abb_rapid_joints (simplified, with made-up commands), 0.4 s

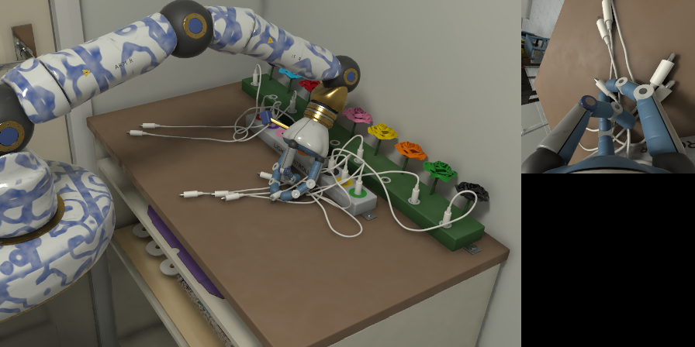R joints -9 71 -27 51 8 98 -29, 527 -77 865, -63 -20 -76, 72 22 -66, 18, tips 0 28 102, 11 -2 144, -11 -1 144. Torso joints 540. Base. Camera -67 -922 1585, 45 70 -55, 85 -52 4
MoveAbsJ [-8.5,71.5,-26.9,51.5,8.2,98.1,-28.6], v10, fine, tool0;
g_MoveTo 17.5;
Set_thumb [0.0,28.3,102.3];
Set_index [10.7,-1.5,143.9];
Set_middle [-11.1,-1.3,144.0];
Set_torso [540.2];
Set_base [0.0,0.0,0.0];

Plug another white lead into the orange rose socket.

MoveAbsJ [-10.8,56.3,-29.1,64.7,8.6,85.5,-26.7], v200, fine, tool0;
g_MoveTo 2.7;
Set_thumb [0.0,28.3,102.1];
Set_index [-7.2,-3.0,134.2];
Set_middle [6.9,-2.9,134.3];
Set_base [-0.1,0.1,0.0];
